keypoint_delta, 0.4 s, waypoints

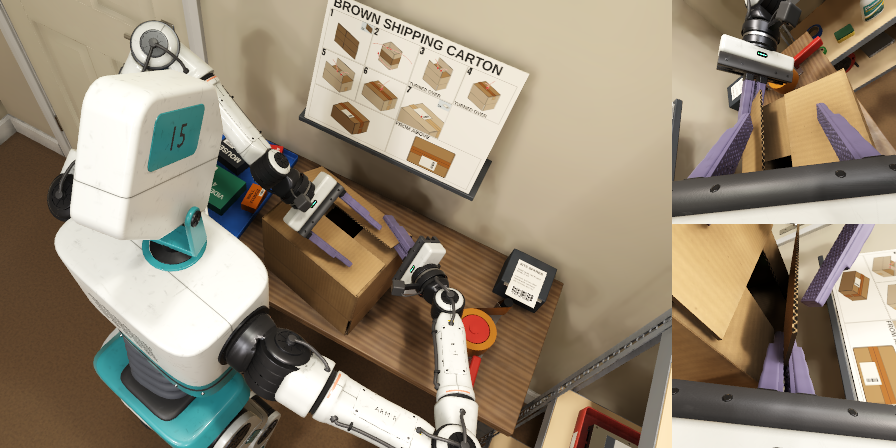R 216 1052 675, -37 24 90, 32 -87 37, 3. L 146 1019 599, 75 61 -25, -59 46 -67, 90. Base. Camera 1293, 8 84 53, 100 -9 0

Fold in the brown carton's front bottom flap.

R499501500494511495504485505 L500504502496504500501498505 B500500500
